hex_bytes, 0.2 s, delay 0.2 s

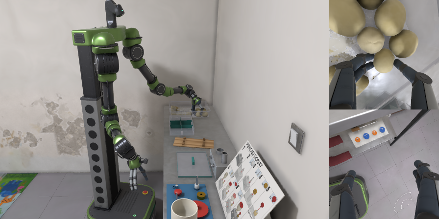R -143 869 1158, 25 91 -34, -37 -24 -90, 126, tips 0 -75 146, 12 74 147, -12 74 147. L 291 843 2107, 19 96 -18, 70 -26 -66, 41, tips 0 29 145, 12 -29 146, -12 -29 146. Base. Camera 1672, 0 36 93, 100 1 0

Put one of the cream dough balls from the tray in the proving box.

80080080080080080000080080080080080080080080080080184071A800800800DB68007F28018008127FB8008147FB800800800
